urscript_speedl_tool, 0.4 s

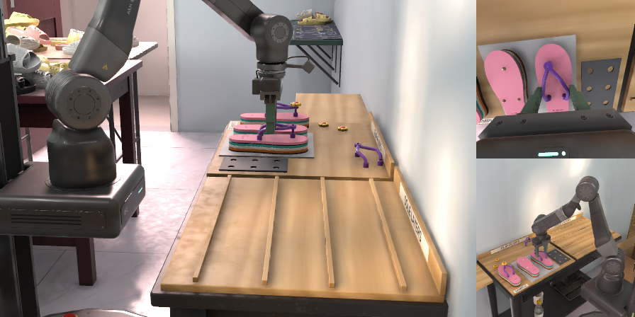R 77 383 1500, 0 100 0, -11 0 -99, 54. Base. Camera 459, 0 30 96, 100 1 0

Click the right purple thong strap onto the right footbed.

speedl(in_tool([-0.002, 0.000, 0.006, 0.02, 0.00, -0.02]), a=5)
rq_move(151)
set_base([0.000, 0.000, 0.000])
